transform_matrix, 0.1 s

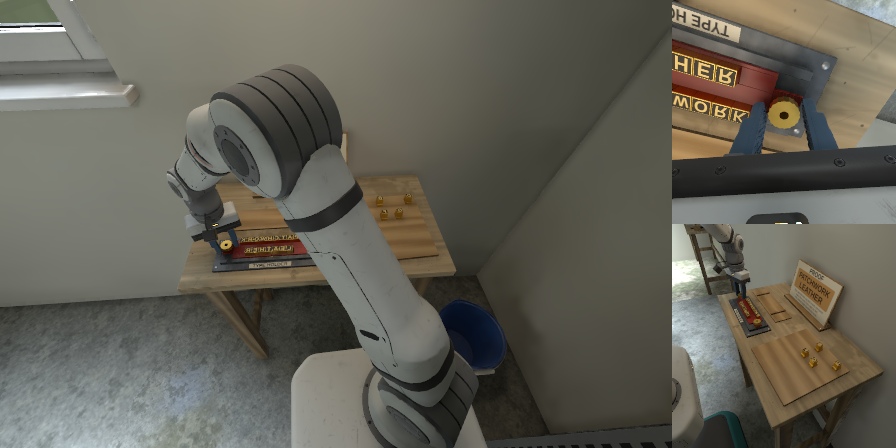R 451 382 842, 1 0 -100, -35 94 0, 35. Camera 1 142 1419, 64 -7 -76, -11 -99 0
matrix: -0.936 -0.351 0.006 0.451 -0.351 0.936 0.004 0.382 -0.007 0.002 -1.000 0.842; gripper: 0.035

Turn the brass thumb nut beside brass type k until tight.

matrix: -0.636 -0.772 0.003 0.451 -0.772 0.636 0.007 0.382 -0.007 0.002 -1.000 0.843
